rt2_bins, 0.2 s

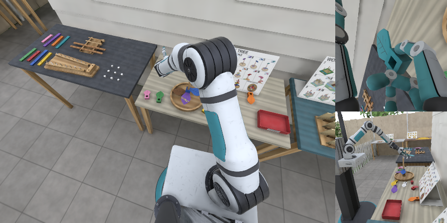R 721 345 992, 82 -1 -58, -46 59 -66, 85, tips 0 -107 139, 23 -8 148, -12 -17 93, -15 19 148, -97 -32 140. Camera 6 204 1649, 47 11 -88, 23 -97 0

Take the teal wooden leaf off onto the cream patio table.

0 138 155 101 128 128 133 142 128 128 128 128 128 128 128 128 128 128 128 128 128 128 128
